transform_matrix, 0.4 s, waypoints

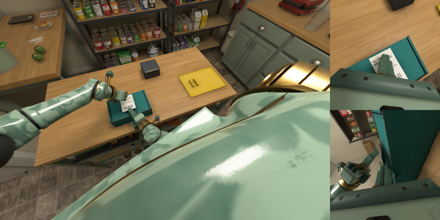R 433 -59 89, 98 11 -13, -14 3 -99, 0. L 528 -78 107, 30 -43 -85, -81 -59 2, 0. Base. Camera 85 -39 623, 39 -29 -88, -59 -80 0
right matrix: 0.105 -0.138 0.985 0.433 -0.993 0.033 0.111 -0.059 -0.048 -0.990 -0.134 0.089; gripper: 0.000
left matrix: 0.506 -0.810 0.296 0.528 -0.684 -0.586 -0.434 -0.078 0.525 0.017 -0.851 0.107; gripper: 0.000
base: 0.000 0.000 0.000

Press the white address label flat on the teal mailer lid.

right matrix: 0.105 -0.140 0.985 0.432 -0.993 0.033 0.110 -0.059 -0.047 -0.990 -0.135 0.089
left matrix: 0.507 -0.809 0.298 0.528 -0.683 -0.588 -0.433 -0.078 0.525 0.016 -0.851 0.086
